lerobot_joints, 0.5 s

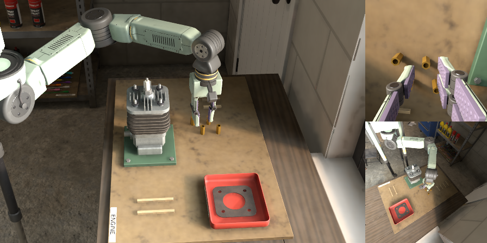R joints -56 97 83 93 83 97 45, 755 88 79, -1 0 -100, -99 -14 1, 32. Torso joints 618. Base. Camera 593 -1036 1005, 7 76 -64, 100 -7 2
{"j1.pos": -56.4, "j2.pos": 96.6, "j3.pos": 83.2, "j4.pos": 93.2, "j5.pos": 82.7, "j6.pos": 96.7, "j7.pos": 44.5, "grip.pos": 27, "t1.pos": 617.6, "forward.pos": 0.0, "left.pos": 0.0, "turn_left.pos": 0.0}

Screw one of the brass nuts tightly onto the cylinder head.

{"j1.pos": -56.7, "j2.pos": 95.6, "j3.pos": 83.9, "j4.pos": 93.7, "j5.pos": 83.5, "j6.pos": 95.8, "j7.pos": 45.4, "grip.pos": 18, "t1.pos": 617.5, "forward.pos": 0.0, "left.pos": 0.0, "turn_left.pos": 0.0}
